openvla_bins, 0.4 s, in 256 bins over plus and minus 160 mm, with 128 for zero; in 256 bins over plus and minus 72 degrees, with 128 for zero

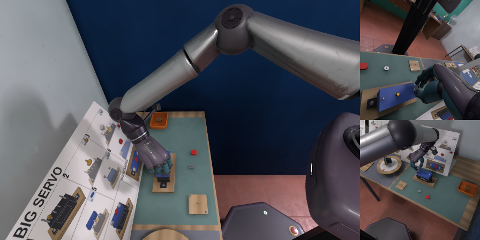R -63 164 569, 3 73 68, 76 43 -50, 9, tips 16 35 124, 23 60 125, 5 58 125, -10 41 57, -22 41 52. Base. Camera 616, -3 -73 -69

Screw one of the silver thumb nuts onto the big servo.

128 128 128 128 127 128 0 128 128 128 128 128 128 128 128 128 127 129 127 128 128 128 128 128 128
